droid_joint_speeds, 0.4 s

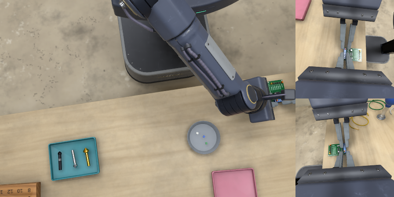R joints -26 56 1 76 33 40 93, 522 179 18, 1 70 -71, 100 -2 0, 10. L joints 5 36 -12 82 23 68 65, 524 220 22, 0 -56 -83, -100 1 0, 7. Torso joints 422. Camera 592 -191 777, -17 3 -99, 15 99 1

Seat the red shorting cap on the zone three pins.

[-0.06, 0.00, -0.02, -0.06, -0.01, 0.04, 0.08, 0.91, 0.00, 0.00, 0.00, 0.00, 0.00, 0.00, 0.00, 1.00, 0.000]
